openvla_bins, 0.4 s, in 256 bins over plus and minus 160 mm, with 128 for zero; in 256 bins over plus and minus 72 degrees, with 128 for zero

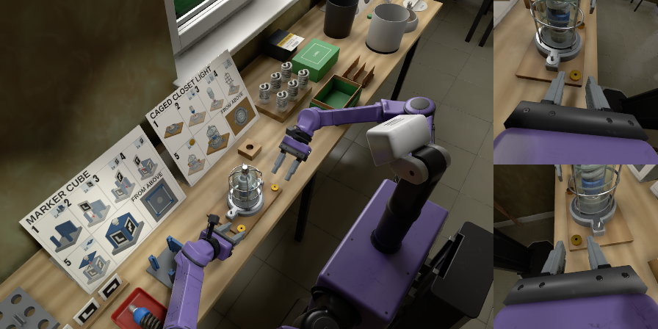R 117 31 1372, -48 88 0, -82 -45 36, 42. L -38 205 1240, 49 -19 85, 81 45 -37, 41. Base. Camera 1153, -1 -63 -78

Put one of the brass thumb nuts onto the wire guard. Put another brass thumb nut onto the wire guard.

126 131 128 128 128 128 113 130 128 130 128 128 128 111 128 128 128
